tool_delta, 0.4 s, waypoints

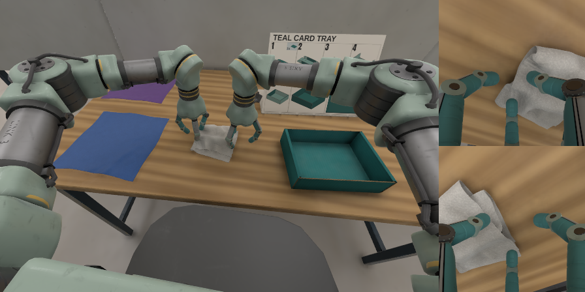R 68 436 417, 0 100 0, 36 0 -93, 65, tips 0 -41 147, 35 20 146, -35 21 147. L -88 440 451, 0 100 0, 68 0 73, 42, tips 0 31 146, 24 -14 146, -25 -14 146. Base. Head 9 49. Camera 1278, 0 75 66, 100 0 0

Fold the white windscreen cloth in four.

R525513462500500500501t500500500i500500500m499500500 L531486469500500500529t500513501i514492501m487492501 B500500500 E501500
